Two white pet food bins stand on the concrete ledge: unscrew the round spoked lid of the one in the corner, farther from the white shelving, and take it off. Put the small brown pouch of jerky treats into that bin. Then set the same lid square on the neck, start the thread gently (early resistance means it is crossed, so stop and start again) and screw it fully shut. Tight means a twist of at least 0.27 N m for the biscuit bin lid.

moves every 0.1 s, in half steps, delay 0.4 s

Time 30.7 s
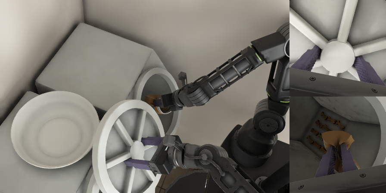C557 R542771416460584536588525540017e635666415 L516726343427561530547514587077e612673254

R451582529500498504500
R449582523499498503500
R448582520497498503500
R446582516
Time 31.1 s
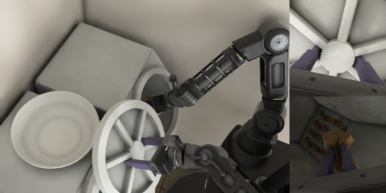C557 R534785422460585535588526539017e621672423 L516726343427561530547514587077e612673254

R443580515498498505500
R442580511
R441580510497500503500
R440578506497500503500
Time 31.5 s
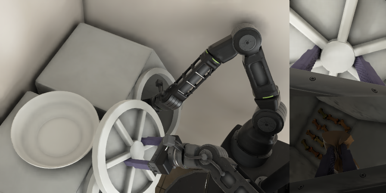C557 R523804428458585533587528540017e605686430 L516726343427561530547514587077e612673254

R440576506500498504500
R441572505500498504500
R448566505497498503500
R458552504
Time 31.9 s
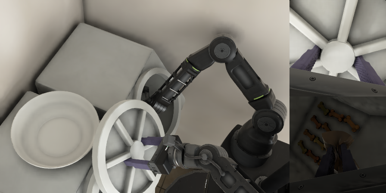C557 R510823431457585531587530540017e591702433 L516726343427561530547514587077e613673254

R469536504
R478522500
R487512501499500503540
R496504500499500503540
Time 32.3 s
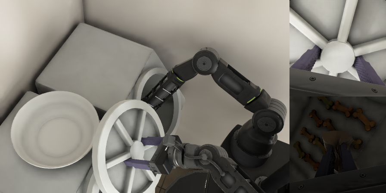C557 R497840432455584529586532540017e582720431 L516726343427561530547514587077e613673254

R500498500501500502540
R502498499500500500540
R500498500500500500540
R501498502500500500533
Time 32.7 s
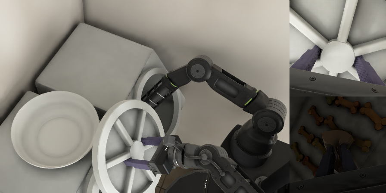C557 R492846433454584529586533540017e579727430 L516726343427561530547514587077e613673254

hold
hold
hold
hold
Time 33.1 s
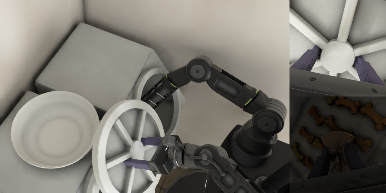C557 R492846433454584529586533540040e579727430 L516726343427561530547514587077e613673254

R504496498
R510488498
R516478498
R529460497502500499500
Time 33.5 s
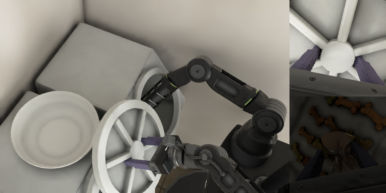C557 R492847433454584529586533540064e579727430 L516727343427561530547514587077e613673254

R543442495
R556426494502500499500
R565418494503502497500
R566414492
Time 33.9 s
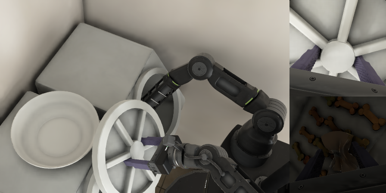C557 R494843432454584529586533540064e580725431 L515727343427561530547514587077e612673254

R565412490503500497500
R565414490
R564412488503502497500
R563412484
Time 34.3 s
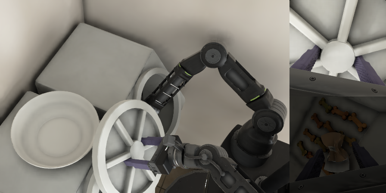C557 R507827431455584531586531540064e587709433 L516727343427561530547514587077e613673254

R561410481503502497500
R559410475
R557410470503502497500
R553410467502502495500
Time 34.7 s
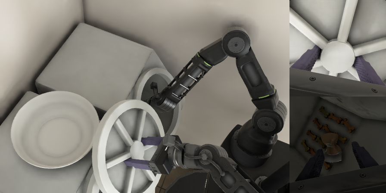C557 R521807428456584533587529540064e601690432 L516727343427561530547514587077e612673254

R550410464
R544416464501500497500
R536430467
R522458480501502497500
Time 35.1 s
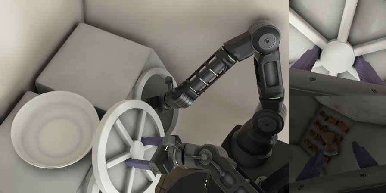C557 R533788423458584535588527540064e617675425 L516727343427562530547514587077e612673254

R508486492
hold
hold
hold
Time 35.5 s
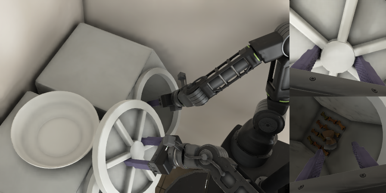C557 R542771416459584536588526540064e634666416 L516726343427561530547514587077e612673254

hold
hold
hold
hold
hold
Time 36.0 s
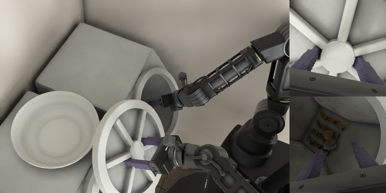C557 R542771416460584536588525539064e635666415 L516726343427561530547514587077e612673254

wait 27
R518468492498508505500
R534436483493516509500
R543418478492520512500
R544414475490522513500
R542410480490524513500
R536404487490524513500 L505500502
R526402495488524514500 L517508521
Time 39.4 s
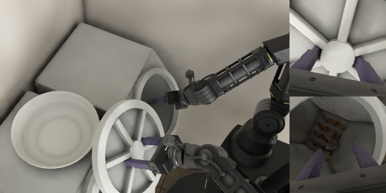C557 R547762413459583537590531531064e643664411 L516727343427562530547514587077e612673254

R517400504488524514500 L533518543
R508400514490524513500 L548528562
R499400522490524513500 L558534576
R493400529490524513500 L562536580
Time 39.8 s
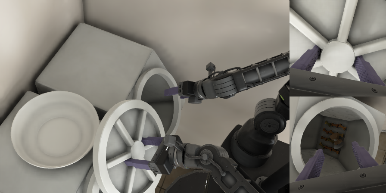C557 R555741409456582538590542513064e663664401 L516727344427561530547514587077e612673254

R491404530492522512500 L562538580
R491420525494518511500 L561538578
R492440518495514509500 L561538578
R498466510498508505500 L560536581
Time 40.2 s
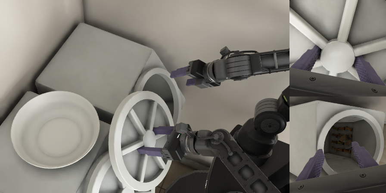C557 R556719413455580539585552493064e670666398 L527734358426561529547515587077e607668261

L557538580
R500498500 L557540580
L554542582e467512613
L546546583
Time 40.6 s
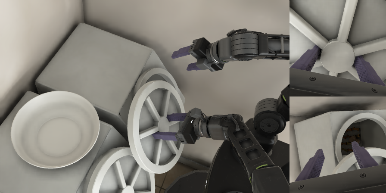C557 R554703418454579541580557479064e668665398 L541743376427561529547514587077e594663278

L531550580
L504548566
L479544548
L473532524
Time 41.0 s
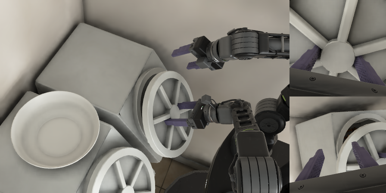C557 R554702418454579541579557479064e668665398 L553752395427561529547514587077e583664303

L478516509
L487504501
hold
hold
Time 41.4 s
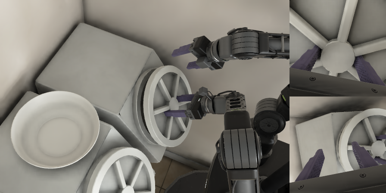C557 R554702418454579541579557479064e668666398 L553763408427562529547514587077e579671324

hold
hold
hold
R500500496
hold
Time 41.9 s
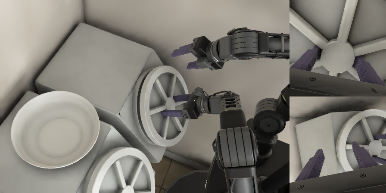C557 R554702418454579541579557479064e668666398 L551765409427562530547514587077e578672325

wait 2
L496502500
L491506499
R501498497 L491506499
L494504500
L496502502
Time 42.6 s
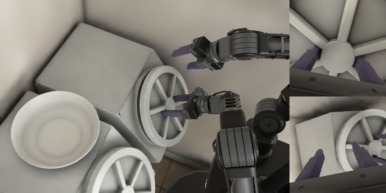C557 R554703418454579541579557479064e668666398 L551765409427562530547514587077e578672325

L497502499
L497500499
hold
L497500499496504502500
